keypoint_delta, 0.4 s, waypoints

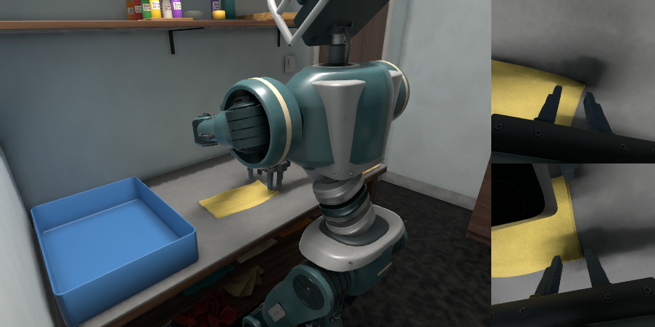R 93 532 1016, -4 100 6, 79 0 62, 37. L 21 519 1099, -1 100 0, 78 0 62, 36. Base. Camera 570, -1 40 92, 100 4 0

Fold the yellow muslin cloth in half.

R505522500495499495495502495 L508536503496503494495499494
